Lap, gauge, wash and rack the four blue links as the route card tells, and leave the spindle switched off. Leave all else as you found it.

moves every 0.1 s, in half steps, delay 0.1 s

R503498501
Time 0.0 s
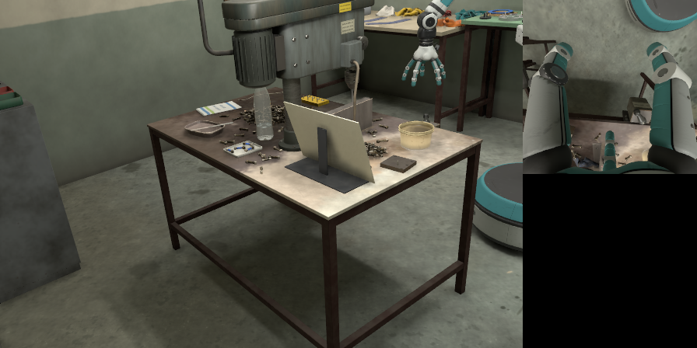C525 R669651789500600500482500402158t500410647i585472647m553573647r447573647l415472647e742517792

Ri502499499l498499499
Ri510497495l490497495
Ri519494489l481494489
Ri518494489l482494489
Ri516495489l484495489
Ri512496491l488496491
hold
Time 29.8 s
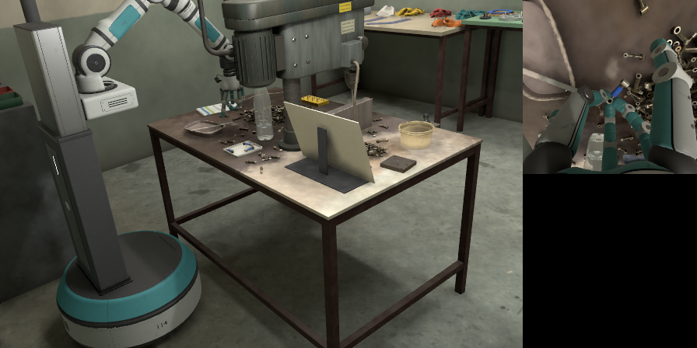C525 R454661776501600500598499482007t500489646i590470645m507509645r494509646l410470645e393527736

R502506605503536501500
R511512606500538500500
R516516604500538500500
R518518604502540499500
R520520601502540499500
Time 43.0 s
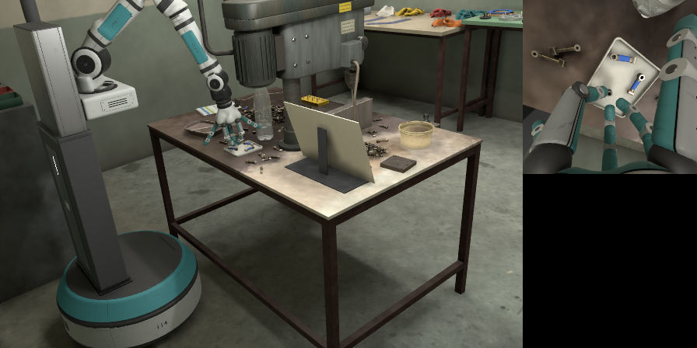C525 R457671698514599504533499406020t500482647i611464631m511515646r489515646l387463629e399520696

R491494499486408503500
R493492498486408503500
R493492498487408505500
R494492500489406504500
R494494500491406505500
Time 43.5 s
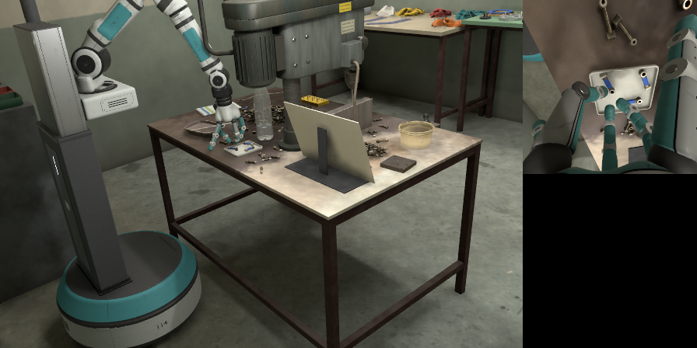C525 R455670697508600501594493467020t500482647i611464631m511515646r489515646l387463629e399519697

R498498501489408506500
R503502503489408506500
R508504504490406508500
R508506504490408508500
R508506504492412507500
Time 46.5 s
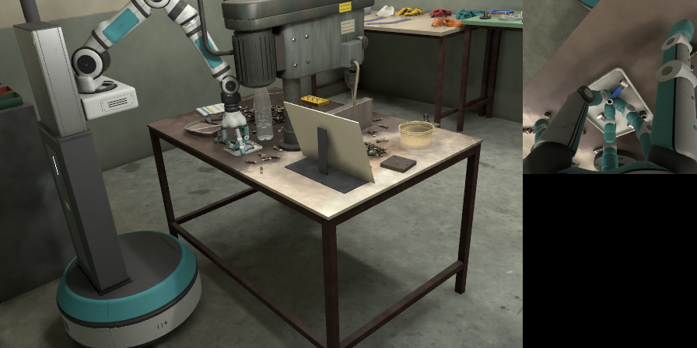C525 R458678697499600493583505556007t500489646i608465634m507509645r493510645l389464631e406528700

Ri497501502l506502505
Ri498501501r504494496l506502504
hold
hold
R496492499i503499498l505502503
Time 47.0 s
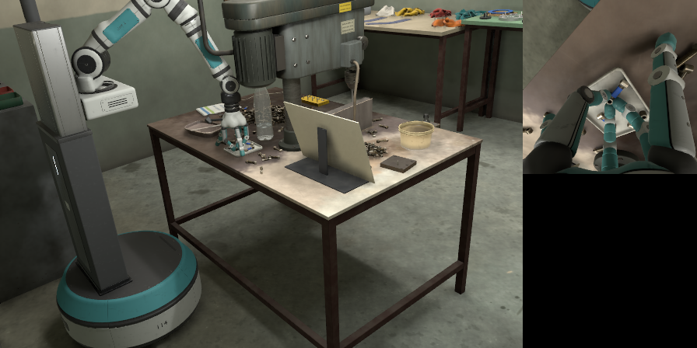C525 R458678697499600493583505556007t500489646i596469642m507509645r493510645l400468640e406528700

R495482504500498500500l507502504
R494468521502490499500
R490462544503482501500l505502503
R482466572503472501500
R479474594503464503500l503501501
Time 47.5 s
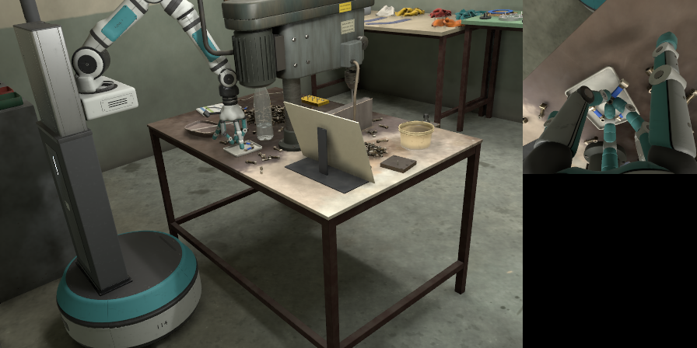C525 R456671704499600494577504564007t500489646i597469642m507509645r493510645l407470644e402524702

R477476605503460503500
R477476605503458503500
R479470604503458501500l501500501
R479466604503458501500
R480462602503458501500
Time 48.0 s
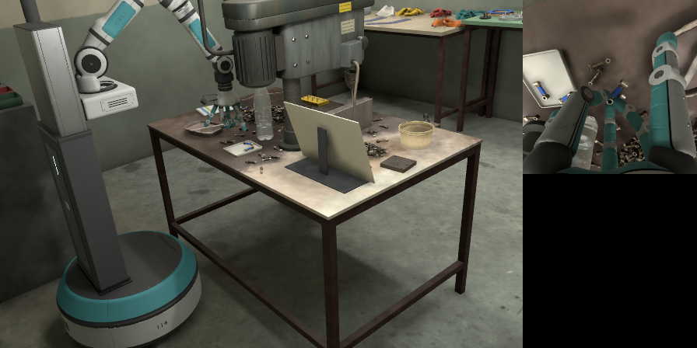C525 R451665730499600495550504587007t500489646i598469642m507509645r493510645l410471645e395519716

R483458599502458499500
R494448593502454495500
R507442589502450493500
R514446584502450493500
R513458582500454494500
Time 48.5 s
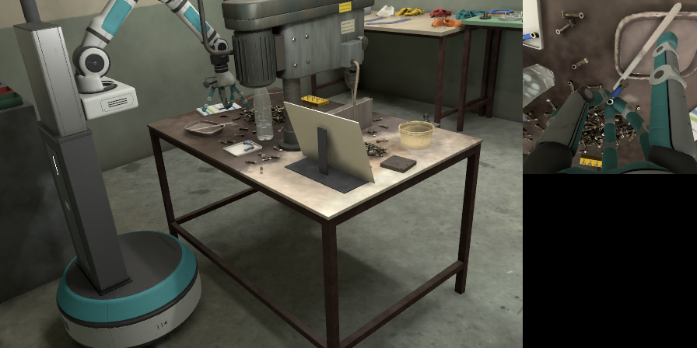C525 R449651760505600497503503600007t500489646i598469642m507509645r493510645l410471645e386514726

R504488587501464496500m495493495r505494496l499500499
R494518593500472500500
R487534597501476504500
R485540598502480506500l501500500
R483544599501482504500
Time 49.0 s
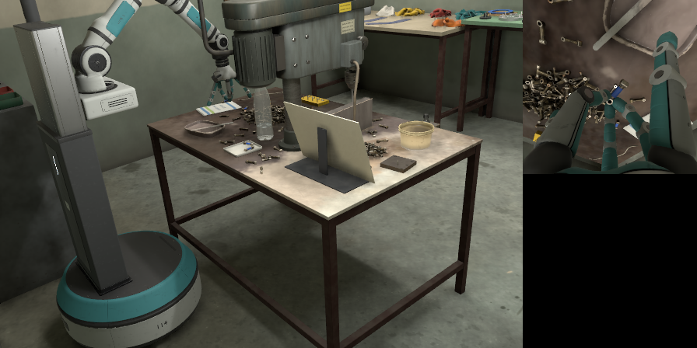C525 R448653786506600498473503596007t500489646i598469642m507509645r493510645l410471645e385520737

R483544599501480504500
R483542599502480506500
R484542596502482506500
R487544585503484503500
R488542570503486501500
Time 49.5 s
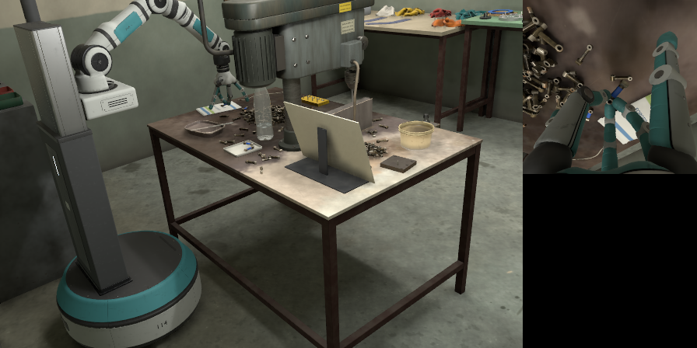C525 R443666814501600499456502590007t500489646i598469642m507509645r493510645l411471645e388538754

R491532543503490501500
R496520520
R499508504502498499500
hold
hold
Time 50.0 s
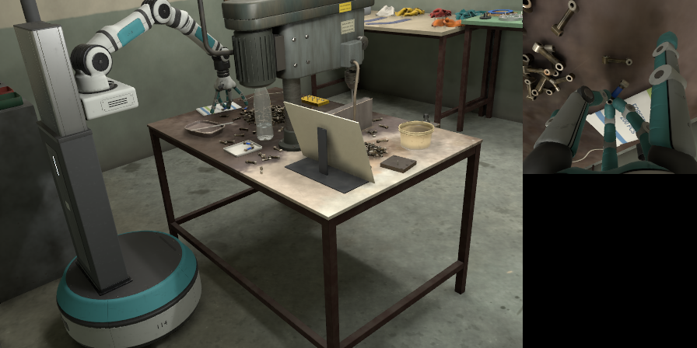C525 R442673823501600500450501587007t500489646i598469642m507509645r493510645l411471645e388549760

hold
R499498498
hold
R501496497
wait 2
R499498496
hold
R499502498
R501508497500502500500
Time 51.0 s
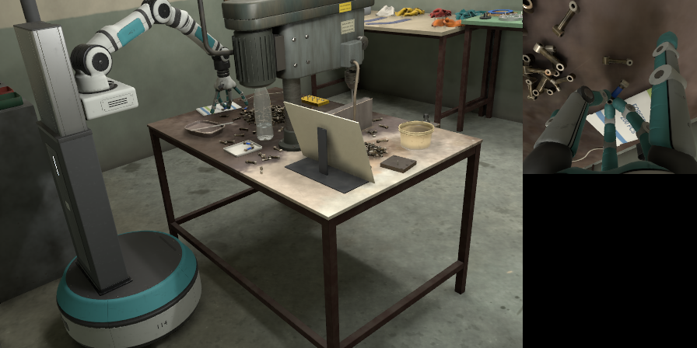C525 R442673823501600500450500587007t500489646i598468642m507509645r493510645l411471645e388549760

R501516496
R501520496500504500500
R499522496
R499518498
R499510498
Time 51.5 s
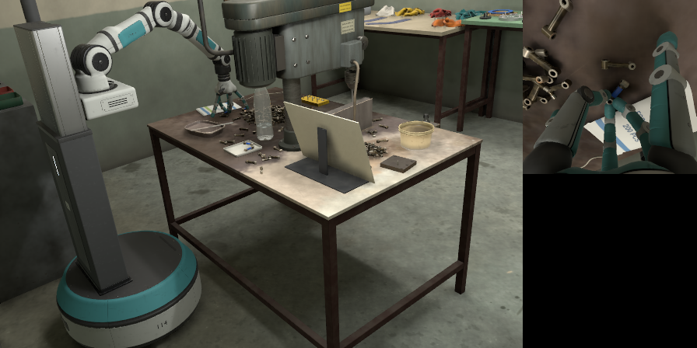C525 R442678822501600500452501588007t500489646i598468642m507509645r493510645l411471645e389552761

hold
Rt500504498i501500499m497496498r502497498
Rt500499500i501500500m500499500r500499500
Rm500501500r500501500
Rt500499500m500501500r500501500
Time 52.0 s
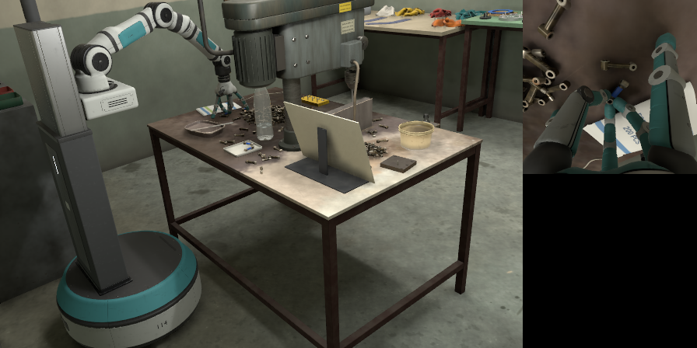C525 R442679822501600500452501588009t500488646i597469642m507510646r492510646l411471645e389553761

Rt500499500m501501500r500501500
Rt500498500i499500501m501501499r499501499
Rt500496500i500500501m502503499r498503499
Rt500495500i499500501m502503499
Ri499500500m501502500r499502500
Ri500499500m500500501r500500501
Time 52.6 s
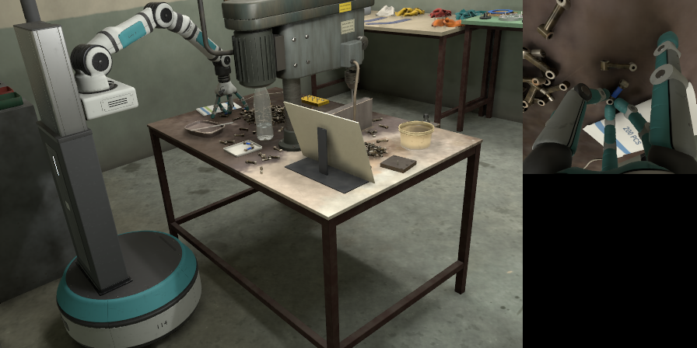C525 R442679822501600500452501588015t500485645i598469642m509512645r491513645l411471645e389553761

Rt500498501i501500499
hold
Rt500500501
R501500497r500499500
hold
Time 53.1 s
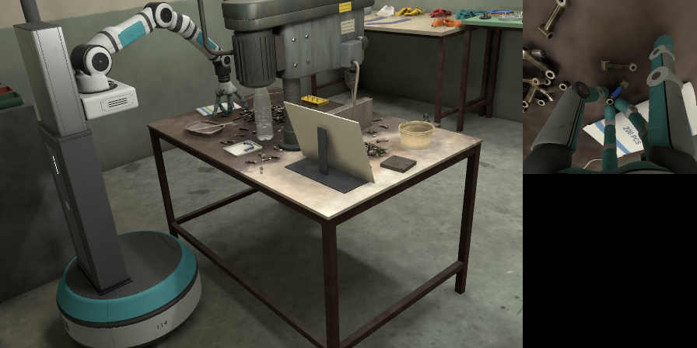C525 R442679822501600500452501588016t500483646i595470643m509513645r491513646l411471645e389553761

R499494498
R499486498
R504470492502506499500t500499500i509497494r500501500l493498497
R513450483506514498500t500499500i514495490m501501500r499502500l485495491
R524438466509526497500t500503500i519493485m499499501r501499501l477493484
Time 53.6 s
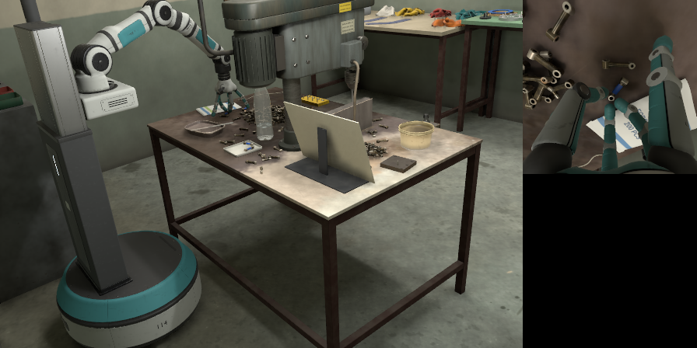C525 R443675821501600501455500589016t500483646i596469643m509513646r491513646l408470644e389551760

R533436449511538496500t500504498i514495488m499498499r501498499l483495488
R531450430508540497500t500500501i510497491m500501501r499500501l489497491
R522470414503536501500t500501501m499499501r501499501
R510488404499532504500t500505498i503499497m497496498r503496498l501500500
R503498396496528506500t500501500i504498496m500499500r501500500l498499498
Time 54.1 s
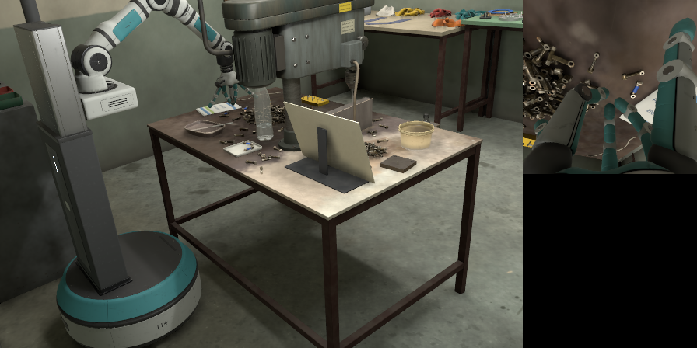C525 R450662804504600506487494599014t500485647i609465633m509512647r491513647l390465632e390535749

R497502393494526506500i502499498r500500501l498499498
R497504391494526506500r499501501
R495504392495524504500i504499496m500501501l496499496
R490504391496520501500i504499496
R487502393496520501500
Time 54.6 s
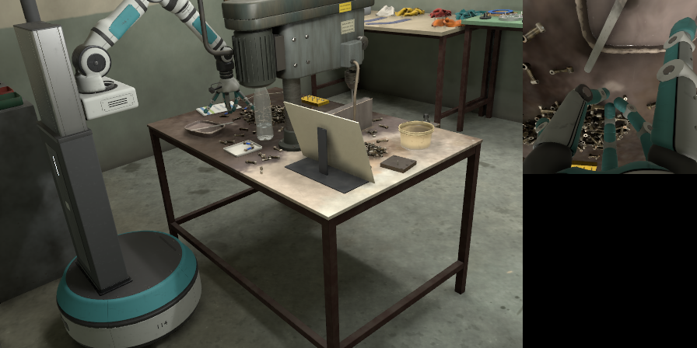C525 R449664775500600502511498599012t500486646i609464633m509512647r492511646l390465632e392526737

R485502393498518501500i503499498
R485502393497518499500
R484502391497518499500i503499497
R487502393500518500500
R490502396500520500500
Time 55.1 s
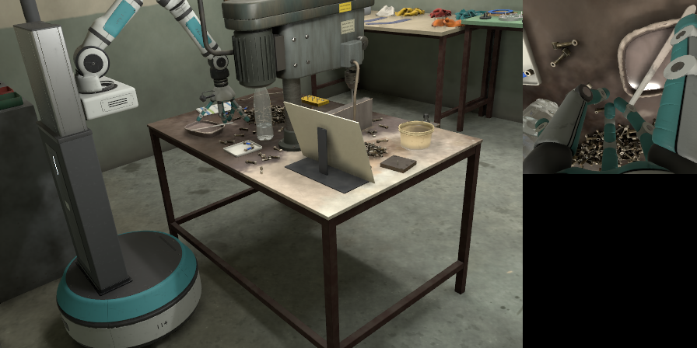C525 R445665745501600500529500596012t500486647i612464630m508512647r492511646l390465632e392518723

R505508403497524499500
R528514414497528499500
R550520428500532500500
R568522439501534502500
R571520446500530500500
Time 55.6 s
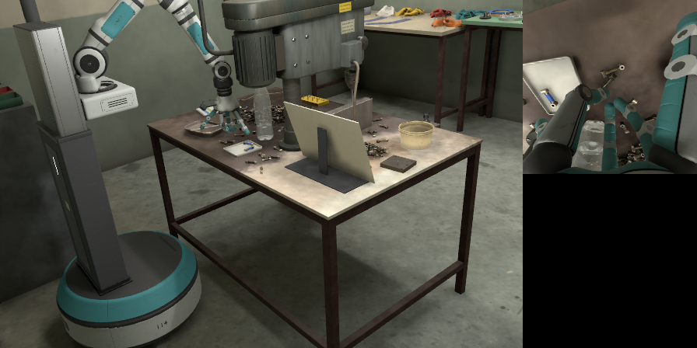C525 R453668721501600500553499585012t500486647i612463629m508512647r492511646l390465632e397519711

R558514453500522500500
R538506462500512500500
R521502474
R510498486
hold
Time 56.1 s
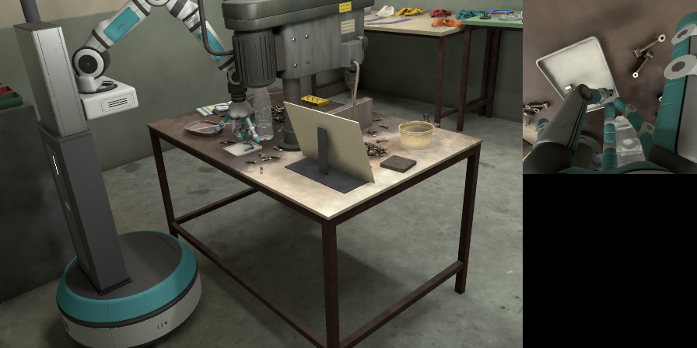C525 R465672711500600501564500576012t500486647i612463629m508512647r492511646l390465632e405527705

hold
hold
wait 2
R498500501
hold
R498498501
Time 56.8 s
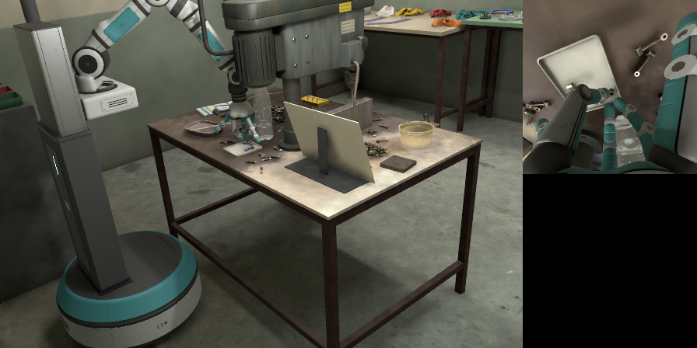C525 R465672711500600500564500577012t500486647i612463629m508512647r492511646l390465632e405527704

hold
hold
R499506503500498500500
R499512503498494501500
R498516501
R494516496500496500500
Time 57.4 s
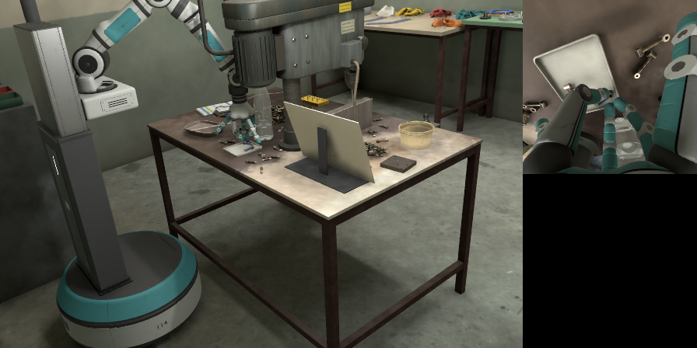C525 R465673712500600499562501578012t500486647i612463629m508512647r492511646l390465632e406528705

R490510489
R485502482
R483500480
R482500479
R484500478
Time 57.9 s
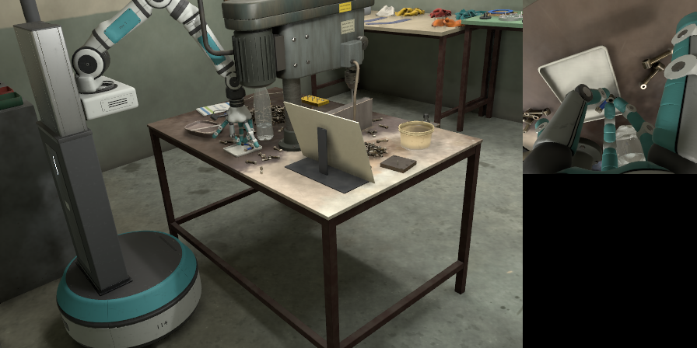C525 R462676708500600500561500579012t500486647i612463629m508512647r492511646l390465632e406528703

R482500479r500501501
R482500479
R482500479r499501501
R483500480
R486500484
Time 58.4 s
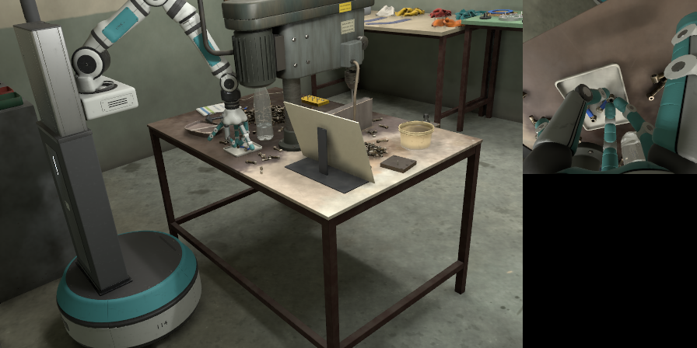C525 R458676703500600500561500579012t500486647i612463629m508512647r493512646l390465632e405526700

R490500489
Rr498500501
R497492499500504500500
R497484499500512500500t500498500m501501500r497502501
R499478498499534498500t500496500m503503500r497504500
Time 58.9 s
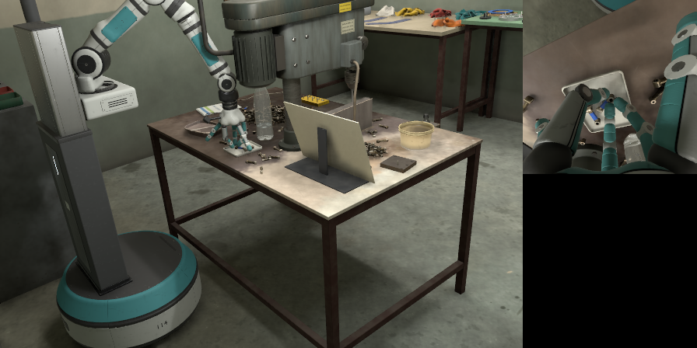C525 R456675700500600500563500578013t500486647i612463629m508512647r491512647l390465632e404525699

R496476495499556498500r498503500
R491478492499576498500
R488484489499590496500r500501500
R485486488499596496500
R481484487501598496500
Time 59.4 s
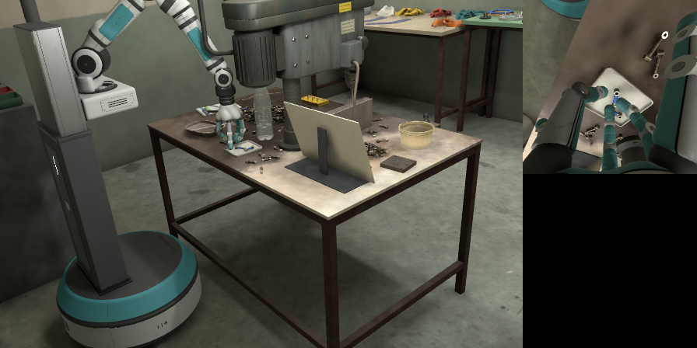C525 R454670698502600498597499523021t500482647i612463629m511515647r489515647l390465632e400521698

R477482487501600496500
R475480488501600497500
R480484492501602497500
R490492497501602497500
R510510509504598499500
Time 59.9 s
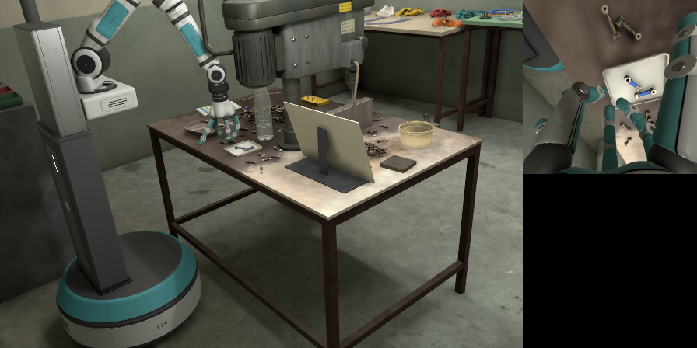C525 R449665696503600497574496433021t500482647i612463629m511515647r489515647l390465632e395516697

R532524525506594500500
R537528528507574502500
R529522522505548502500
R515510512503526501500
hold
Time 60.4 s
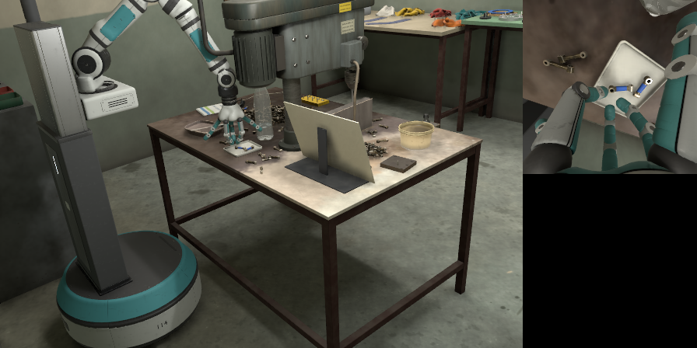C525 R457671701500600500516500401021t500482647i612463629m511515647r489515647l390465632e401522699

R499498498
R499498498
hold
hold
R498490501
R498480501499504498500
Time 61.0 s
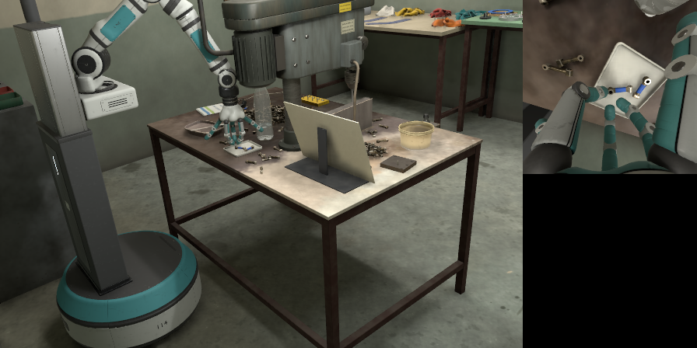C525 R457671701500600500514500401021t500482647i612463629m511515647r489515647l390465632e402523699

R494480502500518500500
R489488506502538499500t500502500m498498500r502498500l497499497
R483496512502562499500t500501500m499499500r501499500
R479500518500582500500t500506497i499500501m496495497r504495497l498499498
R482504517500590500500t500501500i501500500m499499500r501498500l497499497
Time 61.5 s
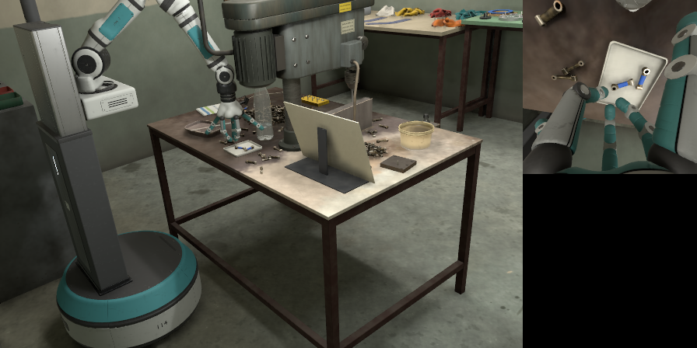C525 R455668703501600501485501401018t500483647i612463629m510514647r490514647l390465632e399520700

R494508513500586500500t500501499m499498499r501498499
R509512497500566500500t500506497i498501502m496495497r504495497l500500499
R520514485500544500500t500499501i500500499m500500501r500499500l497499497
R521508480500522500500t500499501i501500499m499500500r500499500l497499497
R513502483t500503498i499500500m497497498r503497498l498499498
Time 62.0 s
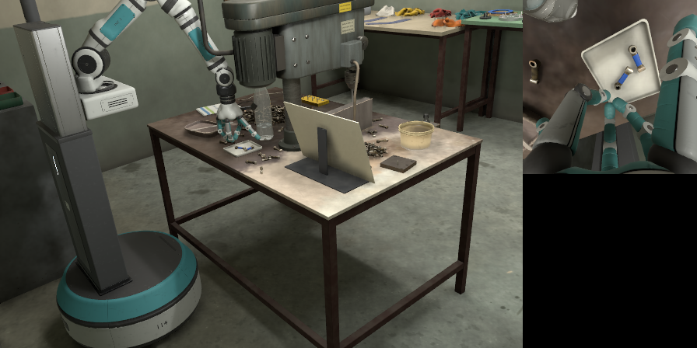C525 R455671705501600500428500430008t500488644i611464631m507510645r493510645l391465633e401522701

R505498490t500499501i503499497m500501501r500501501l497499497
Rt500501500i503499497m500499500r501500500
Rt500503499i502499498m498497498r502498498l499500499
Rt500499501i504499496m501501501r499502501l496499496
R498500501
R499506498500492500500i503499498l496498496
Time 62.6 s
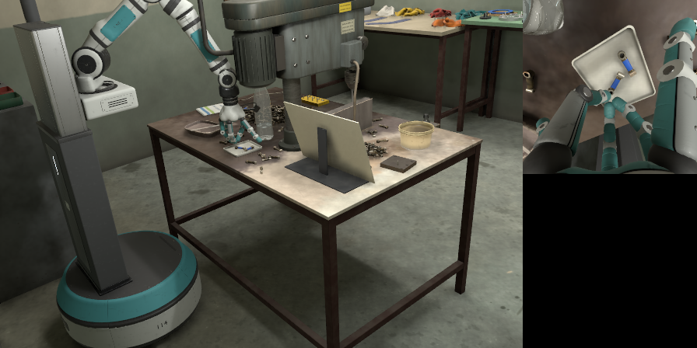C525 R457671702500600500424500435006t500489644i609465633m507509645r493509645l391465633e402523700

R501514497500486500500l498499498
R502518499500488500500i503499496m500501500l498499498
R501516504500492500500i502499497l496499496
R504510511i502499498l496499496
R507502515i501499500
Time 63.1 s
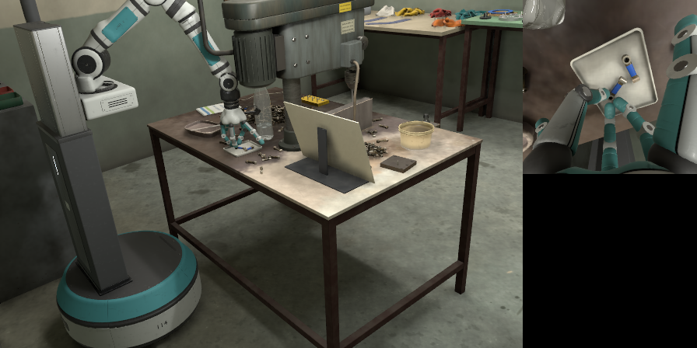C525 R458675702500600500430500428012t500486646i611464630m508511647r492511646l391464632e404526700

R503500509
R501498504
R500492500
R497486499502504499500
R494482496502512499500
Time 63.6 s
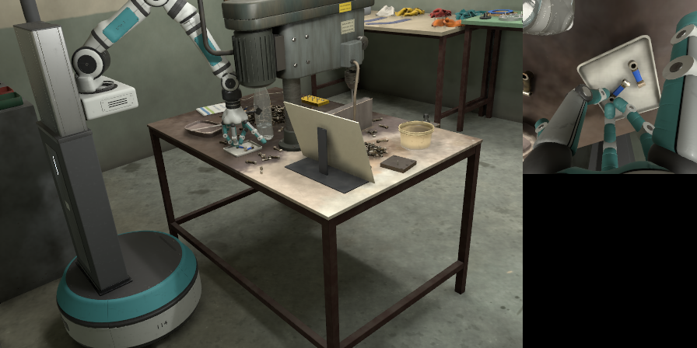C525 R459675704500600500431500428012t500486646i612463629m508511646r492511646l390465632e405526701

R496480495500520500500t500498500m501502500r499502500
R497484497500522500500t500496500i501500499m503504500r497504500
R497490499500518500500r498503500
R497494499500512500500
hold
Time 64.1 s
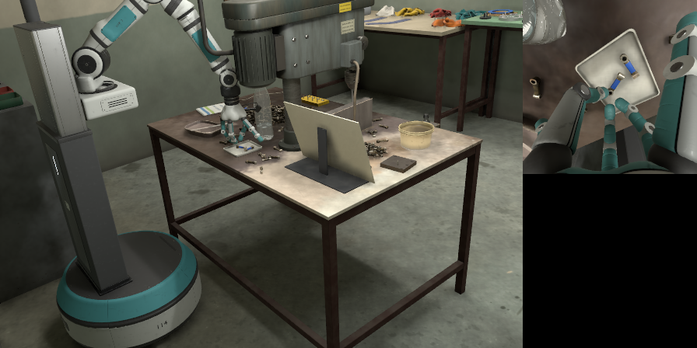C525 R459671704500600500420500440019t500483646i613463629m510514646r490514646l390465632e402524700

hold
R500508500500498500500
R500516500500496500500
R499524498
R499528498500498500500
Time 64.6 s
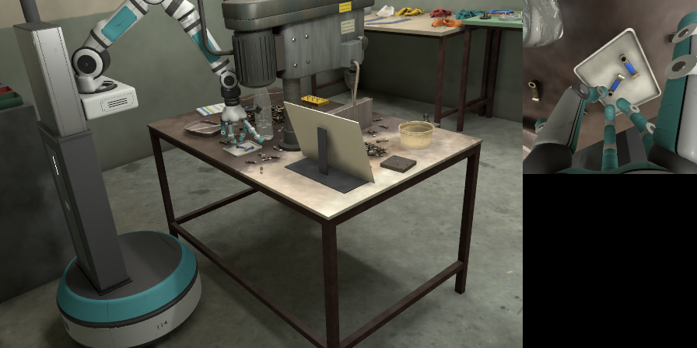C525 R459673704500600500419500441020t500482646i613463629m511515646r490515646l390465632e403525701

R499522498
R500512500
R500504500
Rt500499501
Rt500500501m500499501r500500501l497499497
